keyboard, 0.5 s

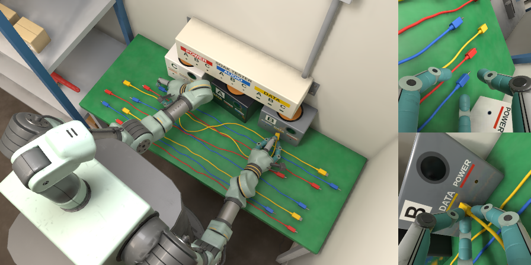R 227 1323 506, 53 27 80, -15 96 -22, 7, tips 0 -9 145, 15 11 146, -5 5 146. L -184 1326 722, -62 66 41, -56 -75 36, 44, tips 0 30 147, 26 -15 147, -26 -15 147. Base. Camera 1372, -3 93 38, 100 3 0

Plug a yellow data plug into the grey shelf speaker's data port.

R> d1 r3 w2 x2 thumb 0 4 -2 index -5 -2 -3 middle 5 -3 -4
